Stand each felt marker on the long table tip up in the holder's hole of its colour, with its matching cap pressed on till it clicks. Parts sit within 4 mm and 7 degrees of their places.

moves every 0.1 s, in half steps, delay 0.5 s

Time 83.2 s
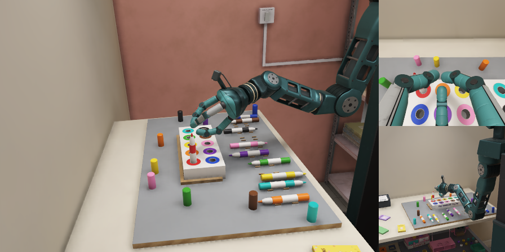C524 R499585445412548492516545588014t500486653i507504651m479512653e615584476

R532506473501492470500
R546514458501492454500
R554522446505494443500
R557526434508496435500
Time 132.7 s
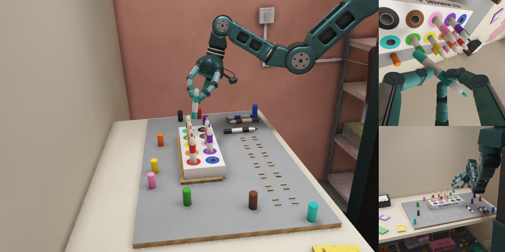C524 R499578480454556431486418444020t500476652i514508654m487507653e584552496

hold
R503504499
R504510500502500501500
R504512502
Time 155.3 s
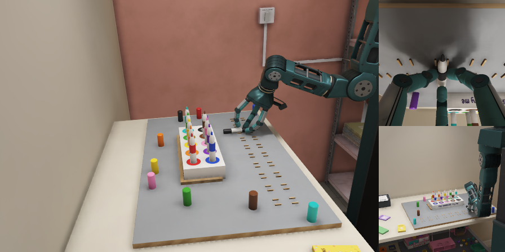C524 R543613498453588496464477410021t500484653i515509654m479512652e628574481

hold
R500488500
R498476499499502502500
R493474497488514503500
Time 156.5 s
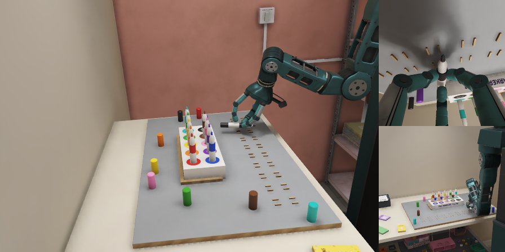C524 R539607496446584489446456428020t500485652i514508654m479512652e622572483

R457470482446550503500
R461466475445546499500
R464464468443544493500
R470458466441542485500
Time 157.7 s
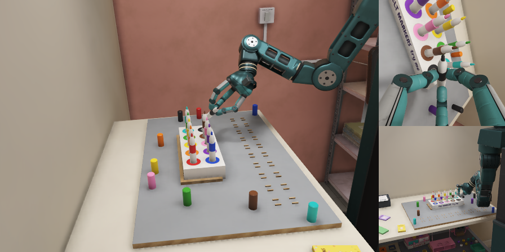C524 R516588483428564472441466574020t500485652i514508654m479512652e606566493

R483508517459518488500
R491506509478510494500
hold
R500500500
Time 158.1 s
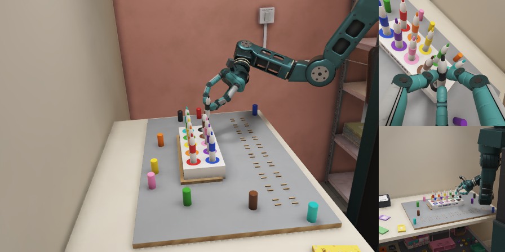C524 R511585484429557458459516590020t500485652i514508654m479512652e604564498

hold
hold
R501502498498500504500
R501504498498500508500
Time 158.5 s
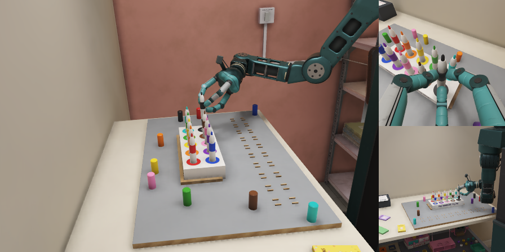C524 R509585487428550451471542586020t500485652i514508654m479512652e603564500

R502508501
R502512501499500502500
R501512498
R500512500
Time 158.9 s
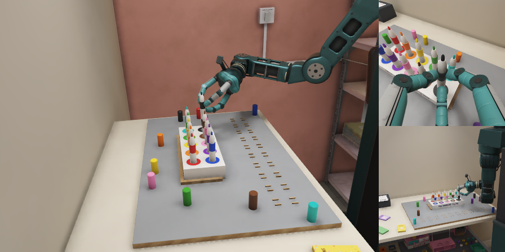C524 R509586487428549451470541586020t500485652i514508654m479512652e603564500

R500514500
R500514500
hold
R500502500
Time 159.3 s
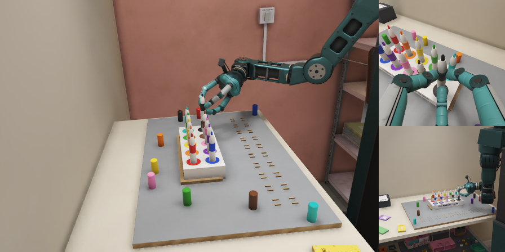C524 R509588487426547451469541586020t500485652i514508654m479512652e604564499

R500500500
hold
R500502500t500501500i499499499
R500516500t500501500i499500500
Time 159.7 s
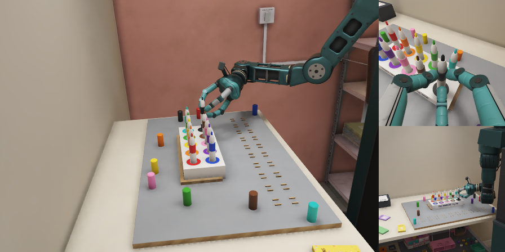C524 R509590487426547451469541586020t500485652i514508654m479512652e604564500

R500528500t500499500i500500499
R500532500i500500499m499501500
R500526500t500499499i501500499m498501500
R502516501t500498499i502501500m497502500
R504506502t500493500i506503500m495503500
R506498505t500492500i506504499m497502500
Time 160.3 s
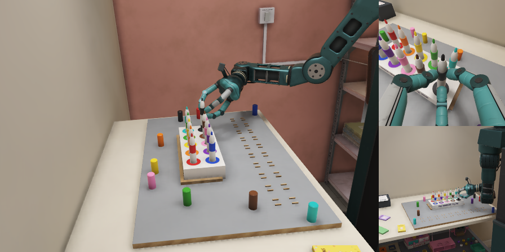C524 R509593487426547451469541586022t500484653i515509654m479512652e603564500

R512494508t500495500i504503499m499501500
R521490512t500498500m502499500
R526486521501502498500m503498500
R516488536501510489500m504498500
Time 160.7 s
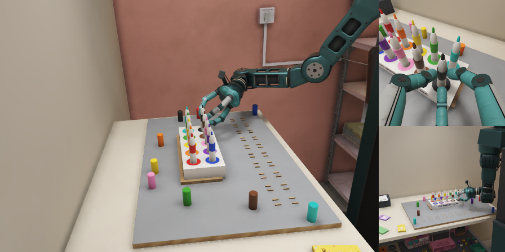C524 R509598487426547451469541586026t500482652i517510653m477514652e603563500

R504494548502520477500m503498500
R493502563505528465500
R484506572506534459500
R477508578508540455500
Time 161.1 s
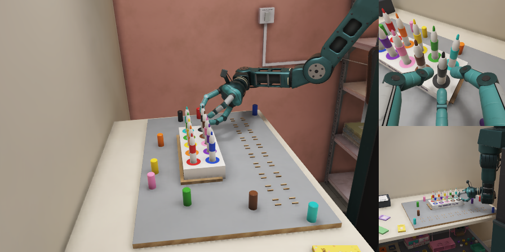C524 R512596489426547451469541586035t500476652i521512653m475514652e606565500

R472508579509544453500
R470510579509546451500
R471512577509546451500
R472510573510546454500
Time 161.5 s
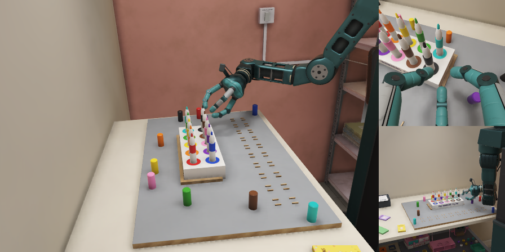C524 R513596502431563465493542590033t500476652i522512653m478512652e606564503

R476508566511542459500
R480508552509536467500
R486506540507528475500
R492502521504516486500
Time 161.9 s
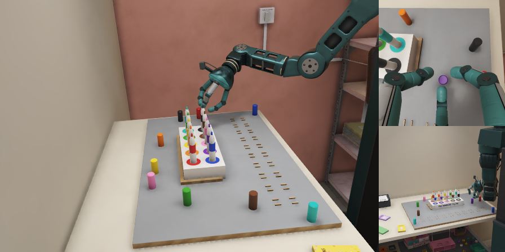C524 R507599520450586489536532588032t500476652i522512653m479512652e597557507

hold
R500500500
hold
R502502501
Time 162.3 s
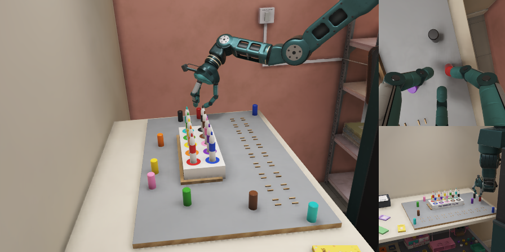C524 R503601534477597506567511573032t500476652i522512653m479512652e585546511

R502512501
R500524500500498500500
R500530500
R499528502
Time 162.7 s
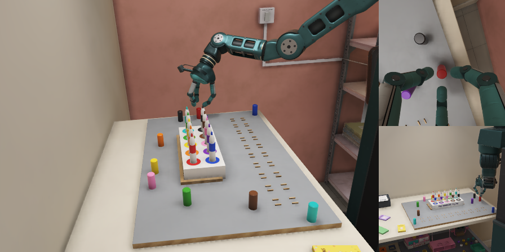C524 R503601536481598508571508570032t500476652i522512653m479512652e584545511

R500522500
R500514500
R500506500
hold
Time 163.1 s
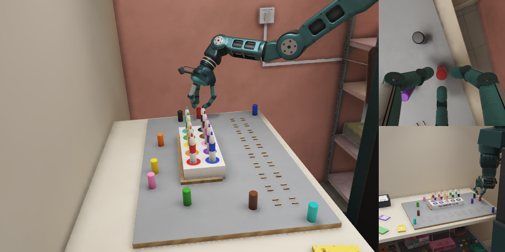C524 R503605536481598508570508571032t500476652i522512653m479512652e584545512

R500500500
hold
Rt500503500i497499500m502499500
R500502500t500505500i496497500m504498500
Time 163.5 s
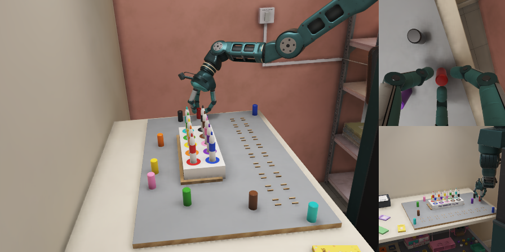C524 R503609536481598508570508571032t500476652i522512653m479512652e583544512

R500504500
R500504500t500505500i495497500m504498500
Rt500505500i495497500m504498500
R500490500t500505500m504498500
R500478496t500505500i495497500m504498500
R494466475502496501500t500504498i494497497m505497497
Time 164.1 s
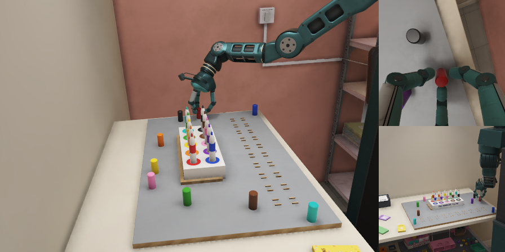C524 R503610536481598508570508571025t500480652i518511653m481511652e583544512

R485454451504494502500t500513493i482490489m517490490
R474444424505492503500t500521487i472484479m528484480
R468436403507492503500t500524485i470483476m530483477
R469436393505492503500i471483478m529483478
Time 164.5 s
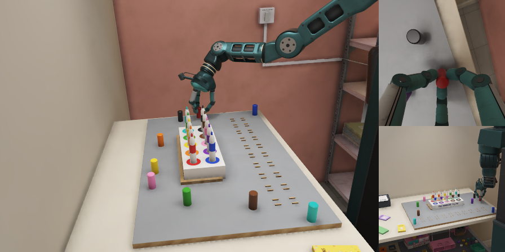C524 R503608536481598508570508571018t500484653i515509653m484509653e584545512

R469436393505494504500
R469438391501496507500
R472442390499496506500
R478448386496498505500
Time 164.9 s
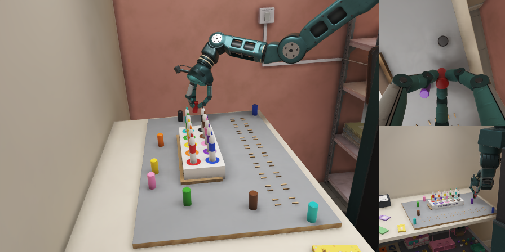C524 R497596521478597511566507575013t500486652i513507652m486508652e583548503

R485456380495502502500
R498470376493504497500
R510478374492504494500
R517486373492506489500
